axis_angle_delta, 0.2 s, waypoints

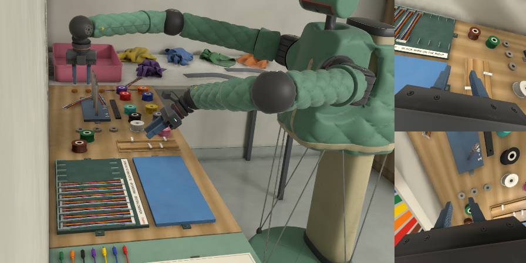R 971 -207 973, -1 -4 -100, -100 8 1, 38. L 752 74 869, 76 -4 -64, -6 -100 0, 44. Base. Camera 1077 1688 1545, -28 -89 -37, -96 26 9

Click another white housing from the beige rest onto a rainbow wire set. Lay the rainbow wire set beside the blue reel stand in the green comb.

right position: 1.9 -17.8 -0.1; rotation: 0.04 -0.02 -1.00 27.7; gripper: 4.1
left position: 1.1 -6.6 -1.3; rotation: 0.02 0.03 1.00 3.4
base: 0.0 0.0 0.0
